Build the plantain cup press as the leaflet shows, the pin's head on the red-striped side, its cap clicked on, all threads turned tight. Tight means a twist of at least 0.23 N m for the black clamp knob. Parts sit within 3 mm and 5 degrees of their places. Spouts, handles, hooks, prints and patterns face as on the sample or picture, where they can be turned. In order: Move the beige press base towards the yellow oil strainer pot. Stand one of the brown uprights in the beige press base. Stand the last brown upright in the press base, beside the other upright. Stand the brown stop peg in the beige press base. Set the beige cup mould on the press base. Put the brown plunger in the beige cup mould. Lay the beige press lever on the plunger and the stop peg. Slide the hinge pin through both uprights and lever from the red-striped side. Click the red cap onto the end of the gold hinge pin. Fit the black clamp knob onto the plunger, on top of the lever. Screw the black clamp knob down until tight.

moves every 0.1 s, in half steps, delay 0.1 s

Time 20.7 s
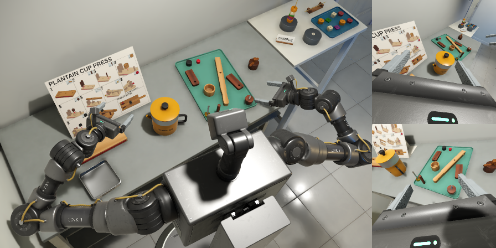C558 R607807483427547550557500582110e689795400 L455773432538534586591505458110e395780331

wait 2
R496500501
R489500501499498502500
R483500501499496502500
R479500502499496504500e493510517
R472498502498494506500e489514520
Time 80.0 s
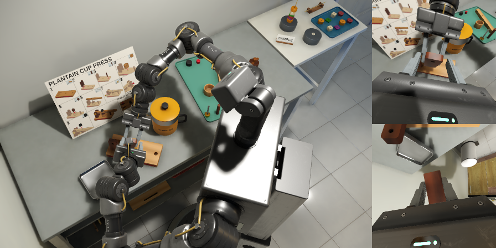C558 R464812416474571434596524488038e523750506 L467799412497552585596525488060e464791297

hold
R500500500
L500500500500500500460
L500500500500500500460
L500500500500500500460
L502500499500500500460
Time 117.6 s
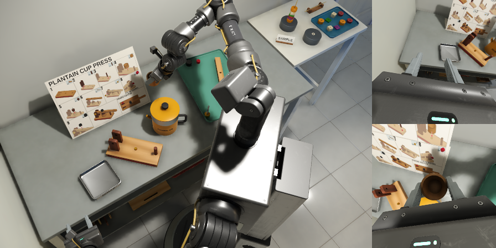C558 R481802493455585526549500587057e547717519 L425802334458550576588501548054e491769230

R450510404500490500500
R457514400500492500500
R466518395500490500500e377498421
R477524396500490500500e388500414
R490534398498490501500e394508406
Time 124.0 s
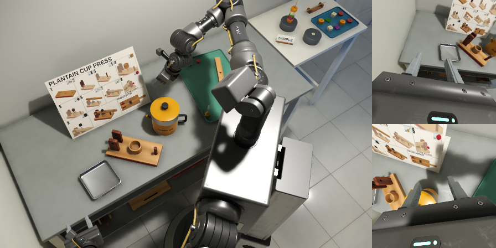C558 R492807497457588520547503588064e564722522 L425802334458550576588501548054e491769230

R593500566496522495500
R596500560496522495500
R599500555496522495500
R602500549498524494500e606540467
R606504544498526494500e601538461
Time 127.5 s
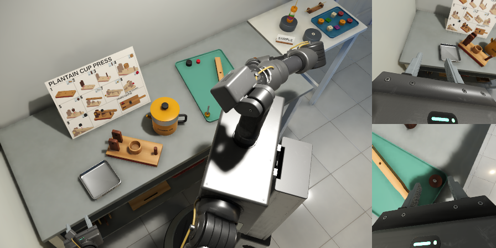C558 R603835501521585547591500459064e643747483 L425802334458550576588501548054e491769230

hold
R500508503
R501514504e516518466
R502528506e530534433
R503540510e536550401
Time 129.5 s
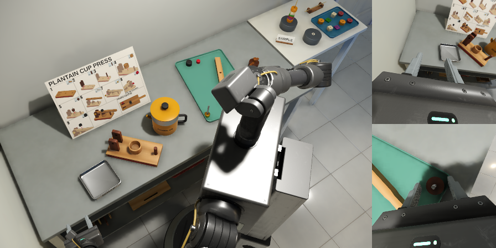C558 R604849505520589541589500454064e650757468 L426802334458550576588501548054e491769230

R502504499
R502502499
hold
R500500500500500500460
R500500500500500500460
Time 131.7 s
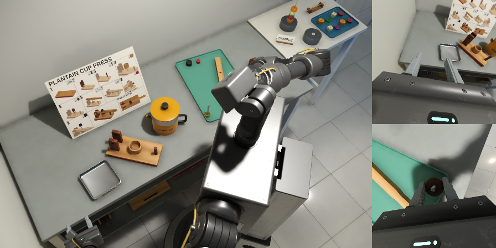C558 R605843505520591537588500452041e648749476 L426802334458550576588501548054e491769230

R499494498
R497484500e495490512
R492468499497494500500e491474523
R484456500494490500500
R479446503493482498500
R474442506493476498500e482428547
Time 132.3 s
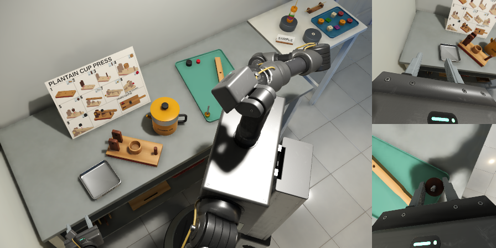C558 R603837505518591536589500455041e646744481 L426802334458550576588501548054e491769230

R469446513492468499500e488434529
R469454519490464501500
R467460526490464501500
R466462531491464502500
R460466534493462501500
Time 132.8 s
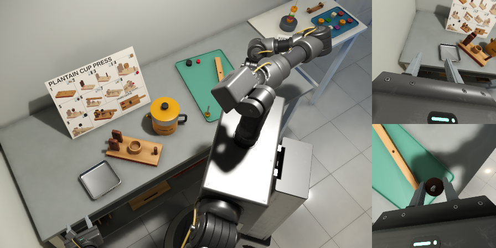C558 R595824509509594533598497482041e644730487 L425802334458550576588501548054e491769230

R459468535493462501500e489470515
R453470535494462502500e484468519
R449472533494462502500e483482520
R442474528497462503500e481498524
R437474525498462504500e478502524
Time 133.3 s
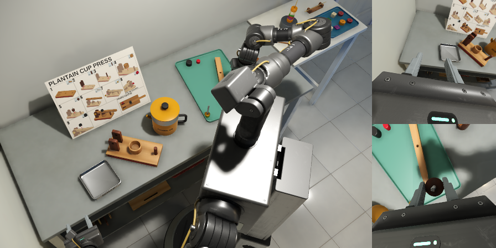C558 R584816517498596528599498516041e641724491 L425802334458550576588501548054e491769230

R431476517498462504500e473504530
R425476511498462504500
R417478505498462504500
R411480500501462504500
R402480496501462504500
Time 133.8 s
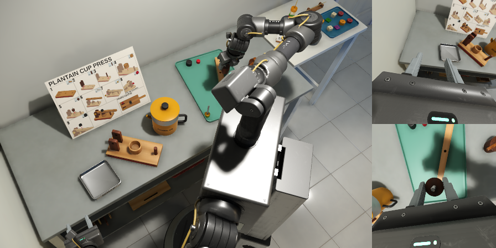C558 R565809522486596523588501548041e633725499 L426802334458550576588501548054e491769230

R397480490502464506500e437508546
R392480484502464506500e431512548
R390482478502466506500e420508547
R389484474502468506500e413502545
R392486469504470505500e409504541
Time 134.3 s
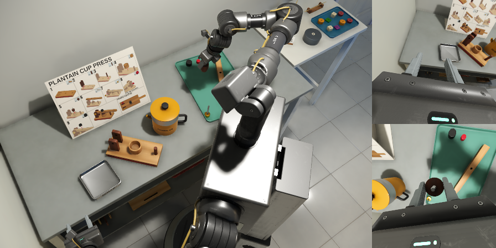C558 R539804519475595518567504574041e615726511 L426802334458550576588501548054e491769230

R392486463505472506500
R394488456505474506500
R398490451504476505500
R401492445504478505500
R404492440504480505500
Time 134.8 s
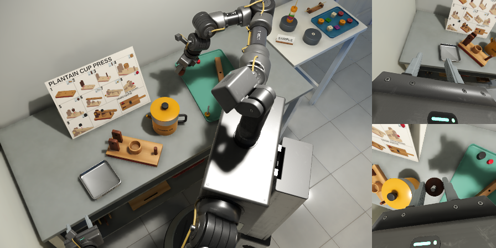C558 R511801509467593515547503588041e589727520 L426802334458550576588501548054e491769230

R409494436504480505500e386494505
R413494432504482505500
R415494425504484505500
R423496419503488503500
R427496415503490503500e373486477
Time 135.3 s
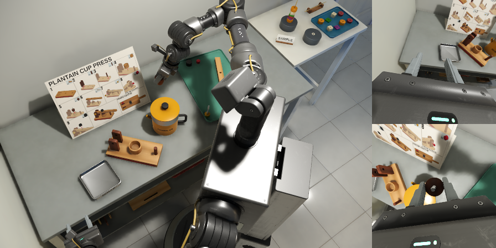C558 R487800492461591512531501595041e559726522 L426802334458550576588501548054e491769230

R436498410e371466463
R444502406e369454451
R454504400e369456438
R463508398e375454427
R477516396e380470418
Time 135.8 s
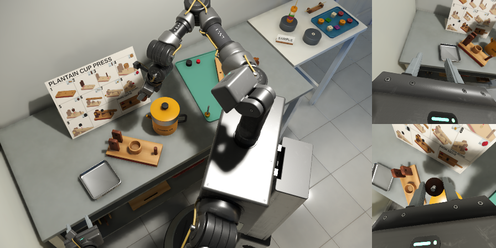C558 R471800468459591511527500596041e525718511 L425802334458550576588501548054e491769230

R491524397e384476404
R502538404e396492402
R504550412e411516408
R496566427e428550422
R488580442e450570438
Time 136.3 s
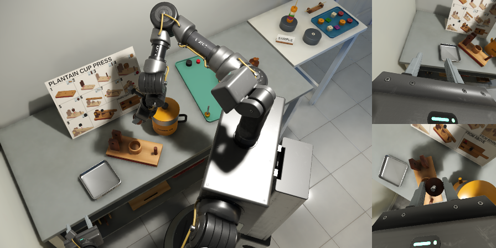C558 R469808443459591511527500596041e497714487 L425802334458550576588501548054e491769230

R479586463e470578462
R478582477e491586487
R482566489e503572500
R490554495e507556502
R496534498e505532503
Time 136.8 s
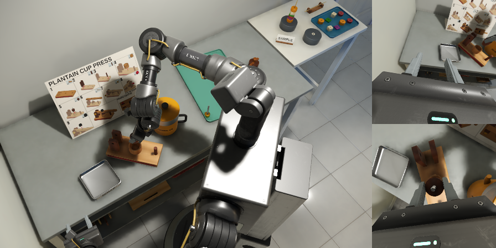C558 R464829433460591512527500596041e490734478 L425802334458550576588501548054e491769230

R499518498e503516500
R500508500e500502503
Re501502502
hold
hold
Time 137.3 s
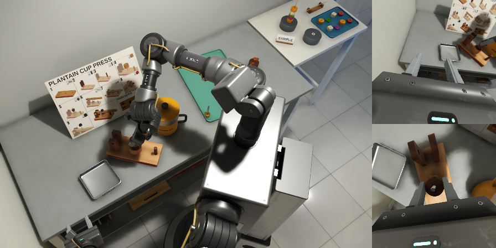C558 R463834433459591511527500596041e490738478 L425802334458550576588501548054e491769230

R500498500
R499500498
R500506497500498500500
R500512497
R502516499
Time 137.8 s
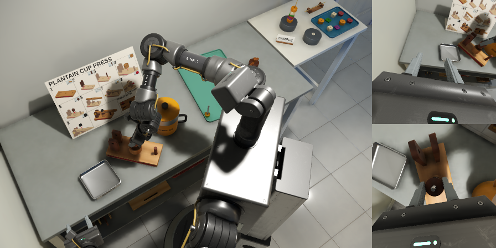C558 R463835432459591511526500596041e490739478 L425802334458550576588501548054e491769230

R500518500498500501500
R501520502
R500518500
R500518500
R502516499
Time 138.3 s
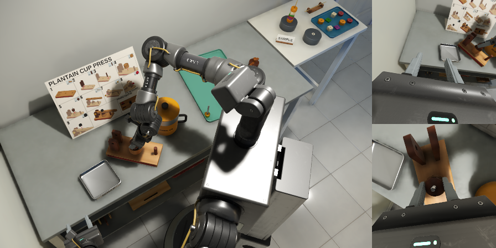C558 R463839432459591511526501596041e492743479 L425802334458550576588501548054e491769230

R502514499
R500508500
hold
hold
hold
R501500502500500500517
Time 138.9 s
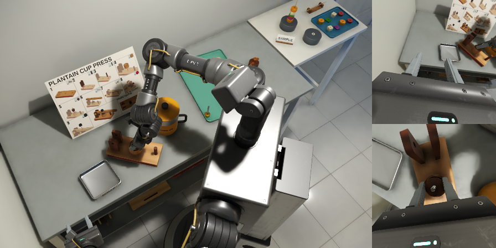C558 R463842432459590511526501596041e492745478 L426802334458550576588501548054e491769230

hold
hold
hold
R500498500
R500492500
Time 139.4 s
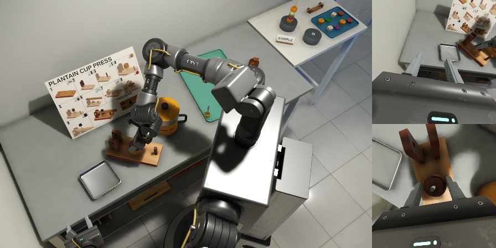C558 R463842432459590511526501596058e492745479 L425802334458550576588501548054e491769230

R502484499
R504470499
R507458499
R510446499
R513440500e486444493
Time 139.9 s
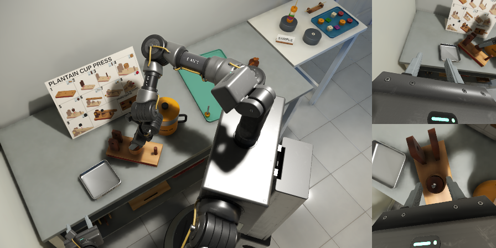C558 R464835432459590510526501596058e491741479 L425802334458550576588501548054e491769230

R515434505500502500500
R520430517502504499500
R523426533500510497500e504410507
R524430553499518496500e517402520
R521436574498524494500
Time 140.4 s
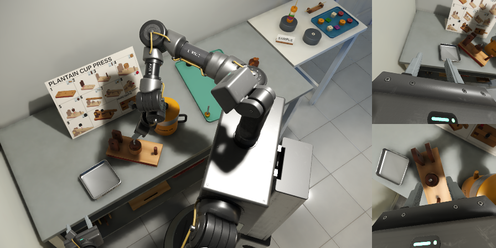C558 R469817436460591512531501595058e490724479 L425802334458550576588501548054e491769230

R515446589498528494491
R513458602499528496500
R514470609499528496500
R523480607500526497500
R531484605500526497500e587488568
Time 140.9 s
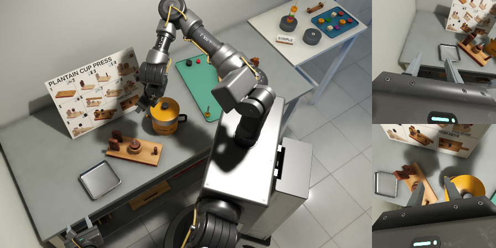C558 R473805461468593519553501585049e506710496 L425802334458550576588501548054e491769230

R543490603500524497500e591496564
R551492601502522499500e600498562
R560498599502520499500e603508557
R565500595502520499500e605512550
R569500591502520499500e611518545
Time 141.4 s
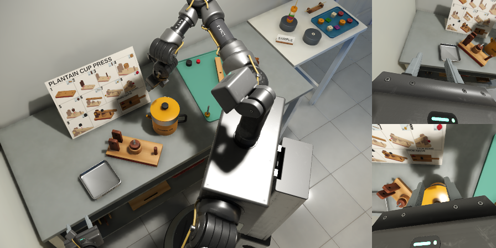C558 R486803487474593525569500573049e531710513 L425802334458550576588501548054e491769230

R573502585502520499500e612522536
R579504580503520500500e617524529
R584506578503520500500
R589508571503518500500
R593510566503520500500
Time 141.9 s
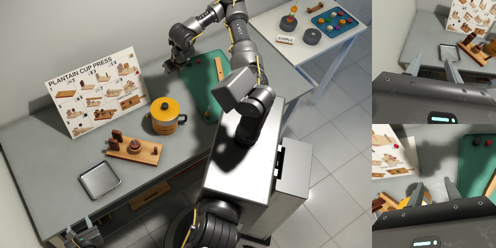C558 R506804509479593531581499559049e561716522 L425802334458550576588501548054e491769230

R595512559503520500500
R598514553503520500500
R603518547503522500500e617550477
R603520538504522502500e610530469
R606526528506524500500e602508469
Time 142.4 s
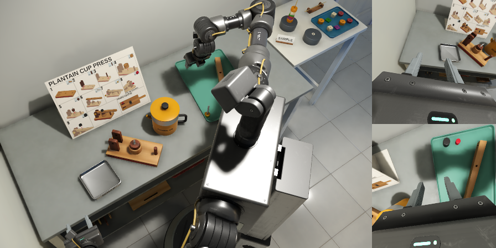C558 R531808523484592536590499543049e594729519 L425802334458550576588501548054e491769230

R608532522506524500500e595494464
R601538514505526503500e583484461
R598546511505526503500e578492460
R588556517505526503500e567504461
R576566525505524503500e552514466
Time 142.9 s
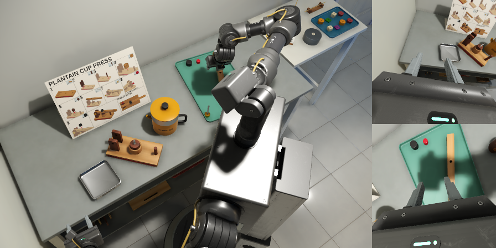C558 R558818528491590543598499522049e618729510 L426802334458550576588501548054e491769230

R560572533505518503500e536518475
R544572536504512502500e518524484
R529562531503508500500e506524495
R515550521
R506534510
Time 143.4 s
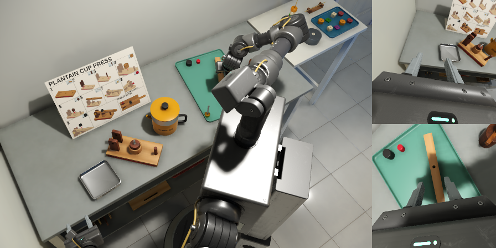C558 R571836536496588547600500509049e625733504 L426802334458550576588501548054e491769230

R501522504
R500510500
hold
hold
R500506500
R500516503
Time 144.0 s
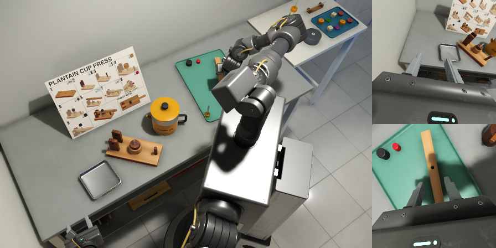C558 R571840537496588547600500509049e624735505 L426802334458550576588501548054e491769230

R498524507
R501526510e465488524
R501530510500502500500e428468545
R497536505e408470552
R497542505e408486544
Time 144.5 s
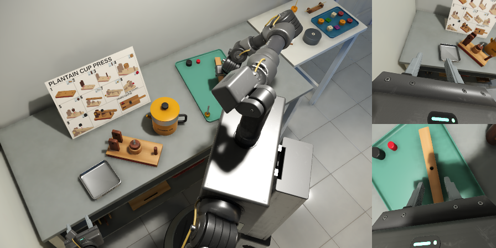C558 R572845539496588547600500508049e615733511 L426802334458550576588501548054e491769230

R497538505
R500530506
R501522502
R501512502
R500506500
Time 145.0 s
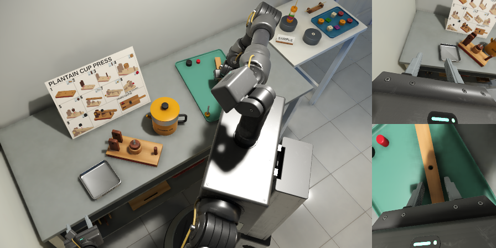C558 R571854540496588547600500508049e597732518 L425802334458550576588501548054e491769230

R500502500
hold
R500498500498500501460
R500500500498500501460
R500500500500500500460
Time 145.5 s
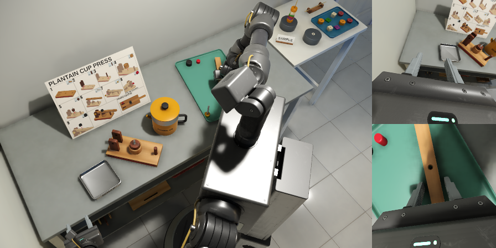C558 R571855540496588546600500508049e596732519 L425802334458550576588501548054e491769230

R500500500502500499463
hold
hold
R500498500501500502500
hold
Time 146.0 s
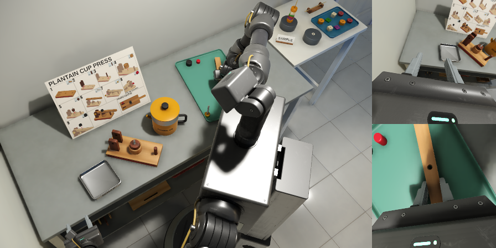C558 R571855540496589546600500508028e596732519 L425802334458550576588501548054e491769230

R500496500
R500490500
R500482500
R500472500e529484494
R502468499e527480495
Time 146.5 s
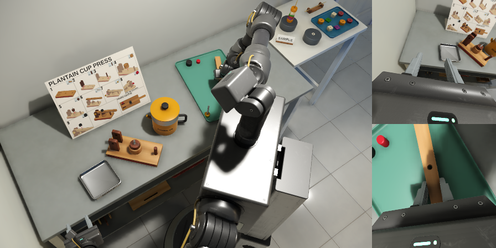C558 R571853540496588547600500508028e599731518 L425802334458550576588501548054e491769230

R502472499e520484493
R500480500e515488496
Re507494496
hold
hold
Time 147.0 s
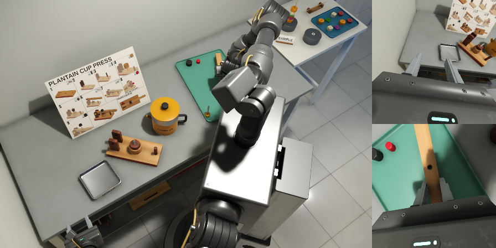C558 R571848540496588547600500508028e604728516 L425802334458550576588501548054e491769230

hold
R499492498
R497482497
R495466494500498500500e520480493 Le500502500
R490448488
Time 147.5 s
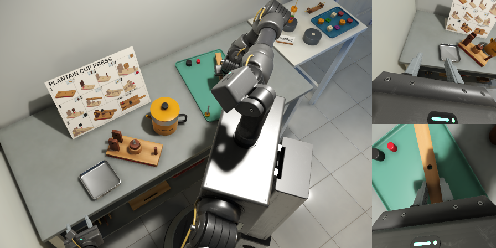C558 R570845540496588547600500508028e605727516 L425802334458550576588501548054e491769230

R482432476497494500500
R470418468496490498500
R457416458493484498500
R444418453492478499500
R431426456492474499500
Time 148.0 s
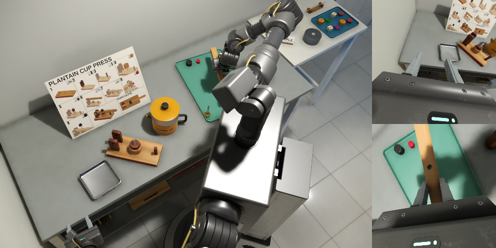C558 R563826532492590543598500518028e614720511 L426802334458550576588501548054e491769230

R419434461492472499500
R408444468492472499500
R399452473490470501500
R396460473490470501500
R395466469493472501500
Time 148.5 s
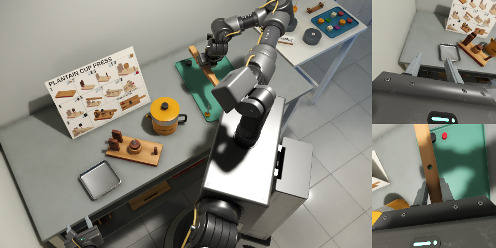C558 R541811523483593532591502542028e608720514 L425802334458550576588501548054e491769230

R394472459494474502500
R396476452495474504500
R398482445495476504500
R401484440495478504500
R405488434495478504500e397518512
